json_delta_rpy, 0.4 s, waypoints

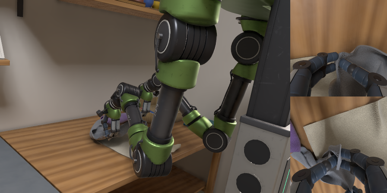R 525 -153 146, 22 0 -98, -97 9 -22, 0, tips 0 -7 143, 12 9 145, -12 8 144. L 527 29 75, 10 0 -99, 99 -7 10, 2, tips 0 9 142, 12 -9 144, -12 -11 145. Base. Camera -285 772 533, 63 -74 -23, -74 -66 13

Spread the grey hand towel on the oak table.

{"right": {"position": {"x": 13.4, "y": -14.9, "z": 30.0}, "rotation": {"roll": 0.5, "pitch": -5.0, "yaw": -1.8}, "thumb": {"thumb_x": 0.0, "thumb_y": 17.9, "thumb_z": -10.1}, "index": {"index_x": 0.0, "index_y": -15.2, "index_z": -6.6}, "middle": {"middle_x": 0.0, "middle_y": -12.9, "middle_z": -6.7}}, "left": {"position": {"x": 6.7, "y": -7.4, "z": 50.0}, "rotation": {"roll": -0.2, "pitch": -6.9, "yaw": 1.3}, "grip": 0.00, "thumb": {"thumb_x": 0.0, "thumb_y": -18.8, "thumb_z": -10.0}, "index": {"index_x": 0.0, "index_y": 13.8, "index_z": -6.8}, "middle": {"middle_x": 0.0, "middle_y": 14.7, "middle_z": -6.6}}, "base": {"forward": -0.1, "left": 0.1, "turn_left": 0.0}}
